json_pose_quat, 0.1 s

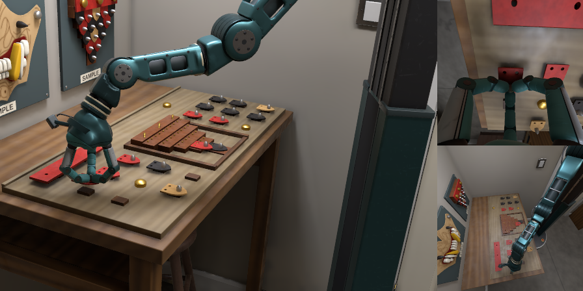R 574 233 44, 0 0 -100, -77 -64 0, 7, tips 0 -11 135, 11 6 135, -10 6 135. Base. Camera 329 1295 601, -2 -92 -39, -100 -1 7
{"arm": {"position": [0.574, 0.233, 0.044], "rotation": [0.002, -0.906, 0.423, 0.001], "gripper": 0.007, "thumb": [0.000, -0.011, 0.135], "index": [0.011, 0.006, 0.135], "middle": [-0.010, 0.006, 0.135]}, "base": [0.000, 0.000, 0.000]}

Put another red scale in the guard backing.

{"arm": {"position": [0.554, 0.209, 0.065], "rotation": [0.001, -0.906, 0.423, 0.001], "gripper": 0.000, "thumb": [0.000, -0.005, 0.131], "index": [0.002, 0.002, 0.129], "middle": [-0.002, 0.001, 0.129]}}
